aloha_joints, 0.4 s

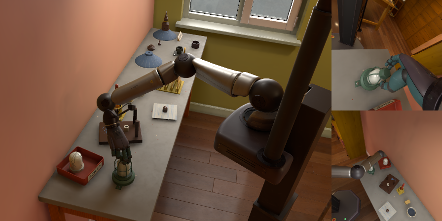R joints 2 96 67 59 133 -80 64, 477 284 132, 1 0 -100, -95 32 -1, 48, tips 13 17 124, 23 84 125, 6 77 125, -10 40 63, -22 39 58. Torso joints 917. Base. Camera -237 965 1134, 48 -64 -61, -76 -64 7
[0.031, 1.667, 1.162, 1.029, 2.328, -1.390, 1.126, 0.51, 0.013, 0.017, 0.124, 0.023, 0.084, 0.125, 0.006, 0.077, 0.125, -0.010, 0.040, 0.063, -0.022, 0.039, 0.058, 0.917, 0.000, 0.000, 0.000]

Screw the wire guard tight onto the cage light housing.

[-0.044, 1.670, 1.155, 0.952, 2.292, -1.518, 0.948, 0.44, 0.015, 0.018, 0.124, 0.024, 0.075, 0.125, 0.006, 0.075, 0.125, -0.010, 0.040, 0.066, -0.021, 0.039, 0.059, 0.917, 0.000, 0.000, -0.001]
